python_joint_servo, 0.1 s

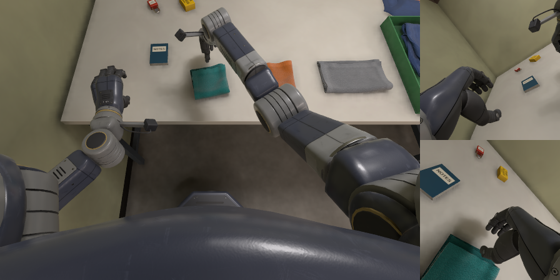R joints -15 56 -21 31 6 -51 20, 682 16 63, -4 -1 -100, 98 18 -4, 35, tips 15 22 124, 21 72 126, 4 72 125, -13 73 121, -28 75 109. L joints 106 47 -138 121 131 48 -93, 454 253 172, 63 11 -77, -75 -13 -64, 49, tips 14 -15 125, 21 -79 126, 4 -79 126, -13 -80 122, -28 -82 109. Torso joints 649. Base. Head 0 69. Camera 90 2 684, 36 0 -93, 0 -100 0
right.servo_j([-0.267, 0.970, -0.362, 0.535, 0.102, -0.895, 0.345])
right.gripper.move(0.035)
right.move_thumb(0.015, 0.022, 0.124)
right.move_index(0.021, 0.072, 0.126)
right.move_middle(0.004, 0.072, 0.125)
right.move_ring(-0.013, 0.073, 0.121)
right.move_little(-0.028, 0.075, 0.109)
left.servo_j([1.847, 0.816, -2.411, 2.110, 2.280, 0.843, -1.619])
left.gripper.move(0.049)
left.move_thumb(0.014, -0.015, 0.125)
left.move_index(0.021, -0.079, 0.126)
left.move_middle(0.004, -0.079, 0.126)
left.move_ring(-0.013, -0.080, 0.122)
left.move_little(-0.028, -0.082, 0.109)
torso.move(0.649)
base.move(0.000, 0.000, 0.000)
head.move(-0.001, 1.200)

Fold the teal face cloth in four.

right.servo_j([-0.259, 0.959, -0.364, 0.581, 0.095, -0.916, 0.349])
right.gripper.move(0.038)
right.move_thumb(0.015, 0.021, 0.124)
right.move_index(0.021, 0.074, 0.126)
right.move_middle(0.004, 0.074, 0.125)
right.move_ring(-0.013, 0.075, 0.121)
right.move_little(-0.028, 0.076, 0.109)
left.gripper.move(0.050)
left.move_thumb(0.015, -0.015, 0.125)
left.move_ring(-0.013, -0.079, 0.122)
left.move_little(-0.028, -0.081, 0.109)
